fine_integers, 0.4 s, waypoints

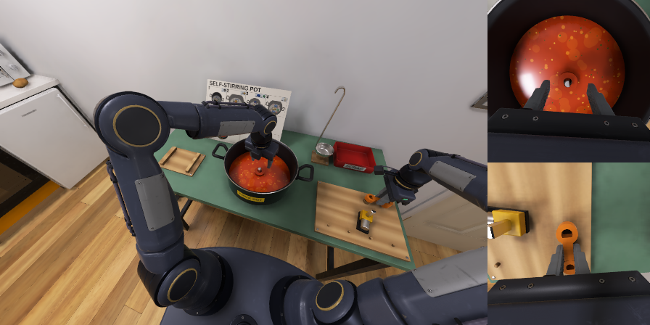R 455 -429 36, 0 0 -100, 100 -9 0, 15. L 477 45 112, 16 -6 -99, -34 -94 0, 62. Base. Camera 48 16 611, 62 15 -77, 23 -97 0
45495,-42900,3551,23236,21134,54,1493,47728,4512,11150,30574,-5350,2635,6211,0,0,0

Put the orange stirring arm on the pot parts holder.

45518,-42891,2821,23221,21114,58,613,47696,4563,11171,30572,-5351,2634,6212,0,5,5
